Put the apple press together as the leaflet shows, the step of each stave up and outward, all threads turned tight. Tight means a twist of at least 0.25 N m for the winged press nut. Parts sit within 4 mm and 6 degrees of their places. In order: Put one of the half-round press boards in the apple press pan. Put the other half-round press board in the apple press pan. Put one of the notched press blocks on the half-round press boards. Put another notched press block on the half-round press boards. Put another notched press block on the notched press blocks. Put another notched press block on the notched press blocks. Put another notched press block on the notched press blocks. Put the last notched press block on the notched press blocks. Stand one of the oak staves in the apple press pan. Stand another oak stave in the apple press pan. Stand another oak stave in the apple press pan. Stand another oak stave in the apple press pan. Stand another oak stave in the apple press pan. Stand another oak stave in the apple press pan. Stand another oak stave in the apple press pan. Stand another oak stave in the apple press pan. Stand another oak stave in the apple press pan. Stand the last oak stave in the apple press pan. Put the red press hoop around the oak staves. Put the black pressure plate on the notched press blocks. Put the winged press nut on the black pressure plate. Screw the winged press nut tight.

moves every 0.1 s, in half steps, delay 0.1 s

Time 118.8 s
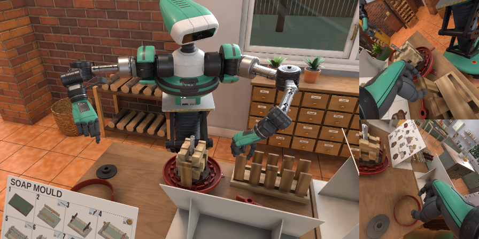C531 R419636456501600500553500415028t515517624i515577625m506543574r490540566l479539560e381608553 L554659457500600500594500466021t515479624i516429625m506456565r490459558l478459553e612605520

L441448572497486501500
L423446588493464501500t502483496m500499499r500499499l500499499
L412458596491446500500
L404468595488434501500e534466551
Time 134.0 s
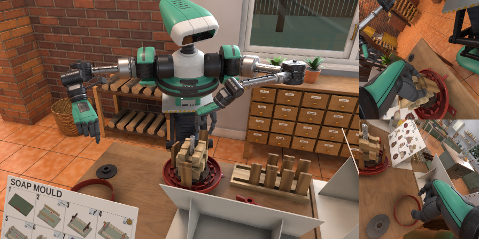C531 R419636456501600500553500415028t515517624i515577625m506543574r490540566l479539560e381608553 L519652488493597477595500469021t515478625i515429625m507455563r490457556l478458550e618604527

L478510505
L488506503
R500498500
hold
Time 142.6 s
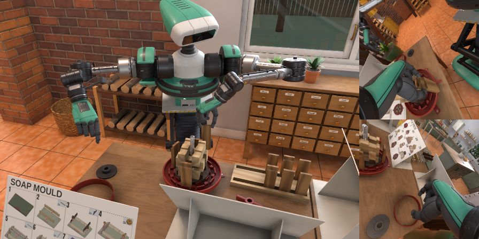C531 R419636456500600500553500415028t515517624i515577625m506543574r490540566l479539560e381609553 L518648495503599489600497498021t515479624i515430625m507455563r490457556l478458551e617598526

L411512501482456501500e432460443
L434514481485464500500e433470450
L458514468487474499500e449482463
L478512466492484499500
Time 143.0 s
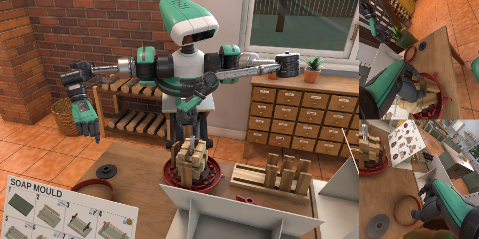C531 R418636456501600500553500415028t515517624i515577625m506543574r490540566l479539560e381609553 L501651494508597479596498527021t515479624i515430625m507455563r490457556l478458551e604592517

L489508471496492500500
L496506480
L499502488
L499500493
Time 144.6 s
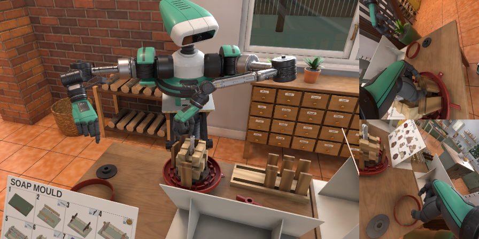C531 R419636456501600500553500415028t515517624i515577625m506543574r490540566l479539560e381609553 L500657485504599486596500529021t515479624i515430625m507455563r490457556l478458551e604597515

L504510486511500505500
L503506493505500502500
L501502498
hold
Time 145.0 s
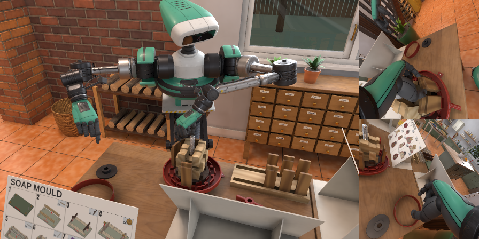C531 R419636456501600500553500415028t515517624i515577625m506543574r490540566l479539560e381609553 L501659483501600493596501529021t516479624i515430625m507455563r490457556l478458551e605599515

hold
Lt500490498i501509498
Lt500501500i500501500
Li500499500
Lt500502500i500499500
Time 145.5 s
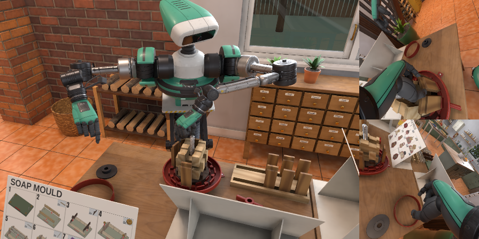C531 R419636456501600500553500415028t515517624i515577625m506543574r490540566l479539560e381609553 L501659483501600493596501529023t515480624i514428625m507455563r490457556l478458551e605599515

Lt500502500i500498500
Lt500503500i500498500
Lt500503500i500497500
hold
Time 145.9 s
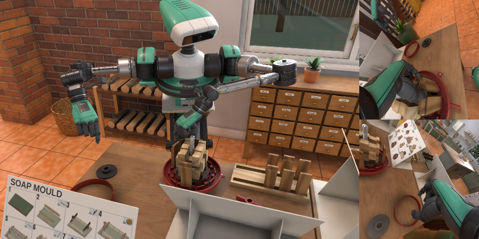C531 R419636456501600500553500415028t515517624i515577625m506543574r490540566l479539560e381609553 L501659483501600493596501529027t515483624i514426625m507455563r490457556l478458551e605599515

hold
hold
L500490500
L498476504e497482503
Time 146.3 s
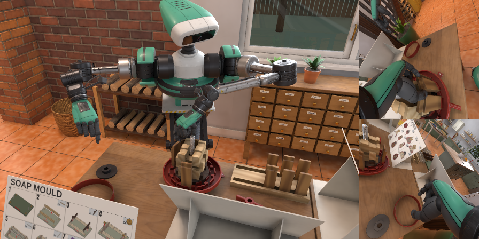C531 R419636456501600500553500415028t515517624i515577625m506543574r490540566l479539560e381609553 L501659483501600493596501529029t515484624i514424625m507455563r490457556l478458551e605599515

L499468506
L501466512m500501503r500501502l500501501
L517470512t500499500m500501506r500501504l500501503
L539466507502504501500m500501507
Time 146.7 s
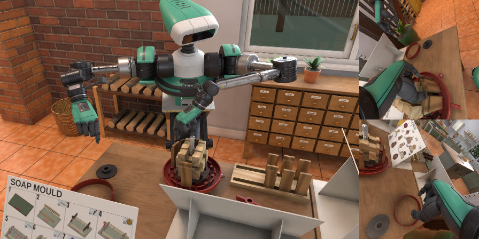C531 R418636456501600500553500415028t515517624i515577625m506543574r490540566l479539560e381608553 L501653485501600493596501529029t515484624i514424625m507456565r490458557l478459551e606596517

L570468501502512501500m499500506r500501506l501501505
L599472495504522500500m499500505
L618482488504530500500r500501505l500500503
L624496479504534500500i501500500m500500502r500500502l500500502e556528561
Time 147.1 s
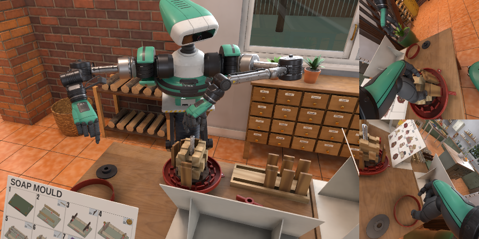C531 R419636456501600500553500415028t515517624i515577625m506543574r490540566l479539560e381608553 L520646484500600494599501516028t515483624i514424625m506457573r490460564l478460557e618600527

L622512472504534500500r500500502
L621524465504534500500
L620532462505536498500l501500501
L622534463505536498500
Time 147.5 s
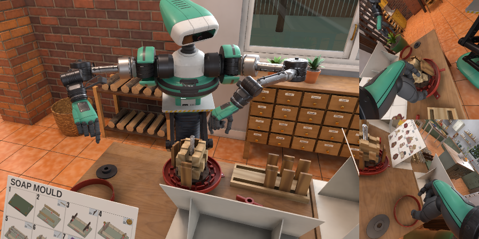C531 R419636456501600500553500415028t515517624i515577625m506543574r490540566l479539560e381609553 L545650477499600496600501492028t515483624i515424625m506457574r490460566l478460559e625606536

L623530466505534498500e502512501
L623526466503534497500l500501501e499506497
L621522467503526497500e496506494
L615522469503516499500e497506497
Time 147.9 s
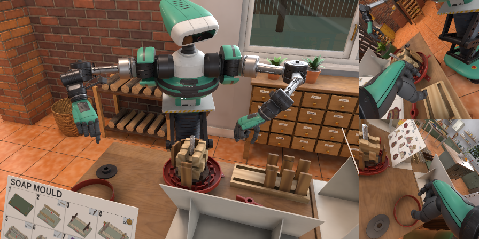C531 R419636456501600500553500415028t515517624i515577625m506543574r490540566l479539560e381609553 L567656471499600499596500472028t515483624i515424625m506457574r490460566l479461560e626609536

L599522475501508498500
L577522480
L553516485
L535510490
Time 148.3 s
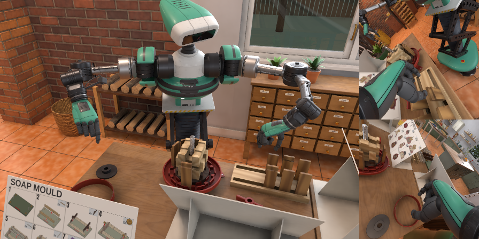C531 R419636456500600500553500415028t515517624i515577625m506543574r490540566l479539560e381609553 L586660466499600500594501467028t515483624i515424625m506457574r490460566l478461560e625610535

L520506494
hold
hold
hold
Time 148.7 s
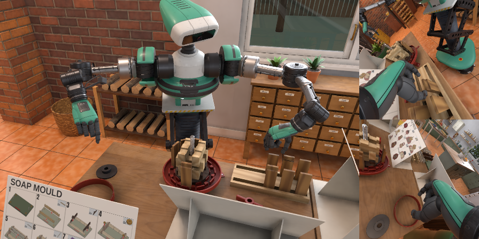C531 R419636456501600500553500415028t515517624i515577625m506543574r490540566l479539560e381609553 L589661465500600500594500467028t515483624i515424625m506457574r490460566l478461560e625610535

L500514500
L501528498
L501532498
L500526500
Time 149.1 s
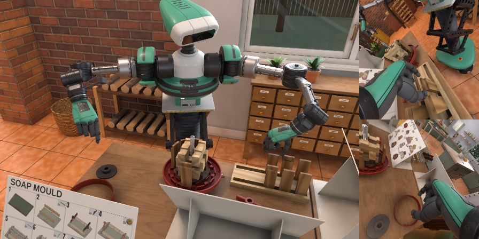C531 R419636456501600500553500415028t515517624i515577625m506543574r490540566l479539560e381609553 L590665465500600500594500467028t515483624i515424625m506457574r490460566l478461560e625612534

hold
L500504500
hold
L500500500
Lt500497500i500503500
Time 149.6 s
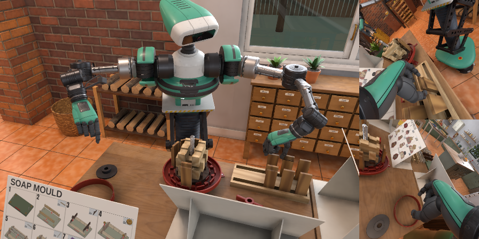C531 R419636456501600500553500415028t515517624i515577625m506543574r490540566l479539560e381609553 L589667465500600500594500467028t515483624i515424625m506457574r490460566l478461560e625612534

Lt500495500i500505500
Lt500495500
Lt500495500i500505500
Lt500497499i500504499
Lt501491498i501510498m500500498r500500497l501499498
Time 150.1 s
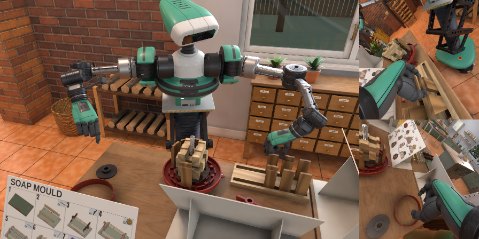C531 R419636456501600500553500415028t515517624i515577625m506543574r490540566l479539560e381609553 L589667465500600500594500467022t515479625i515427626m506457574r490460566l478461560e625612534

Lt501484496i502516496m500500497
Lt501483496i502516496m500500497r500500497l501500497
Lt501483496i502517496m500500497r500500497l501500497
Lm500500497r500500497
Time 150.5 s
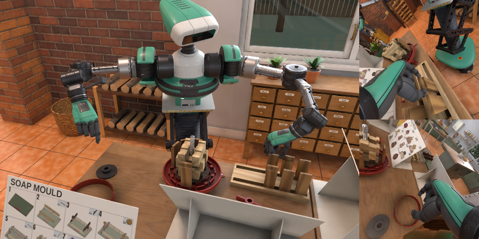C531 R419636456501600500553500415028t515517624i515577625m506543574r490540566l479539560e381609553 L590667465500600500594500467021t515478624i516428625m506457571r490460563l479461557e625612534

L500494500m500500497r500500497l500500498
L500480500m500500497r500500497l500500498
L499464502
L497448501m500500497r500499497l500499498e501480503
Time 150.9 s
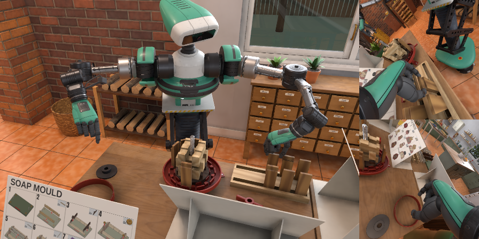C531 R419636456501600500553500415028t515517624i515577625m506543574r490540566l479539560e381609553 L590664465500600500594500467021t515478624i516429625m506457566r490460559l479461554e625611535

L489436500e498476499
L468422494500494500500e495474496
L441414489498486499500m500499498r500499499l500499499e493474492
L417414484497472501500e492472490
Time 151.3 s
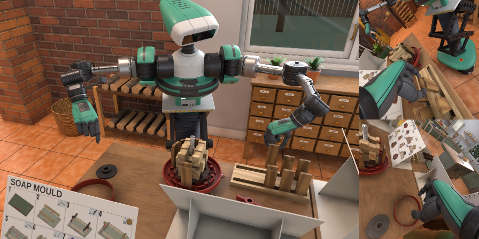C531 R419636456500600500553500415028t515517624i515577625m506543574r490540566l479539560e381609553 L583649464500600499596499471021t515478624i516429625m506456564r490459557l478459552e624606534

L401418481495460502500
L390430481495450502500r499499499l500499499
L385436478493444501500
L382440479492442499500e486464487
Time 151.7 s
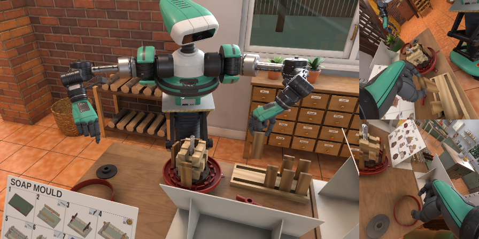C531 R419636456501600500553500415028t515517624i515577625m506543574r490540566l479539560e381608553 L564635460501600496600499499021t515478624i516429625m506456563r490458556l478458551e622601532

L379444480492442499500e476456480
L376448483492442499500e466452474
L373448484492442499500e452446465
L374456487492442499500e437438460
